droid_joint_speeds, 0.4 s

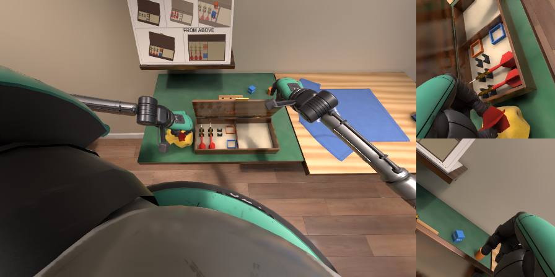R joints 44 36 -62 102 17 -46 45, 550 -27 217, 34 16 -93, 84 39 38, 14, tips 15 27 124, 15 68 125, 6 43 74, -10 40 66, -21 39 60. L joints 44 84 -83 133 32 -43 21, 313 258 121, 6 30 -95, -70 69 17, 0, tips 16 -38 123, 17 -56 124, 6 -45 62, -10 -42 56, -22 -42 51. Torso joints 414. Base. Head 24 59. Camera 65 28 637, 46 21 -86, 41 -91 0

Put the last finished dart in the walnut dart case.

[0.05, -0.05, -0.01, -0.06, 0.07, -0.04, -0.06, 0.85, -0.002, -0.003, 0.000, 0.000, 0.000, 0.000, 0.000, 0.000, 0.000, 0.000, 0.000, 0.000, 0.000, 0.000, 0.000, 0.14, -0.80, -0.15, -0.30, -0.10, -0.25, -0.26, 1.00, 0.000, 0.000, 0.000, 0.000, 0.000, 0.000, 0.000, 0.000, 0.000, 0.001, -0.004, -0.004, 0.000, 0.000, 0.000, 0.002, 0.000, 0.000, 0.000, 0.00, 0.00]
